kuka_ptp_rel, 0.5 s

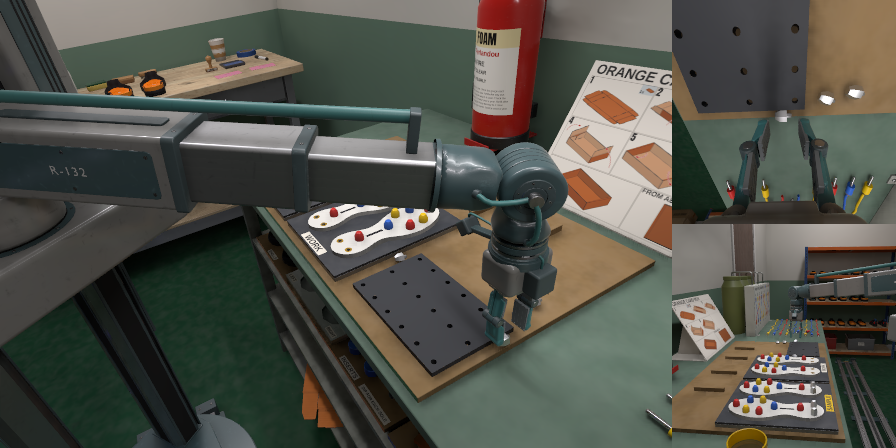R joints -21 82 121 121 0 -82 55, 701 251 56, 1 1 -100, 56 83 1, 37. Torso joints 706. Base. Camera 740 -208 525, -46 70 -54, 87 47 -12

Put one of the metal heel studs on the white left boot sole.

PTP_REL {A1 0.15, A2 -1.88, A3 4.4, A4 4.4, A5 -0.04, A6 1.07, A7 -4.17}
